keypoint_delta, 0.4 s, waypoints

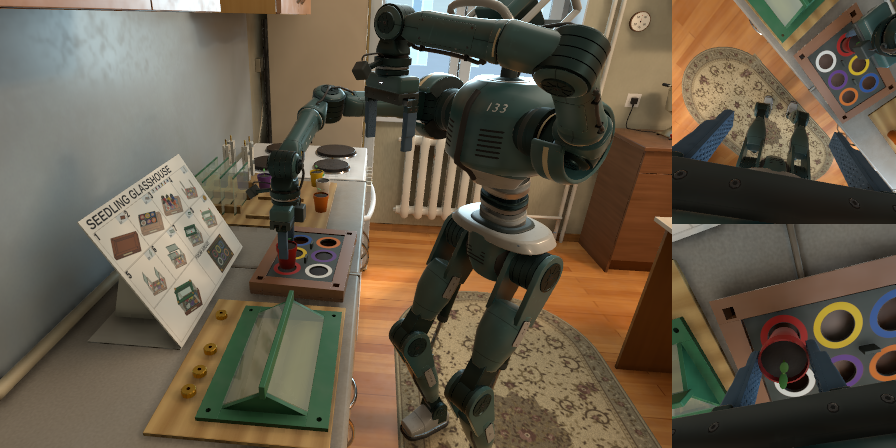R -107 508 941, 0 100 0, 14 0 99, 50. L 107 218 873, 0 100 0, -50 0 87, 110. Base. Camera 596, 1 42 91, 100 -2 0

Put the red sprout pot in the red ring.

R500525501501500505500500495 L500500500 B500500500
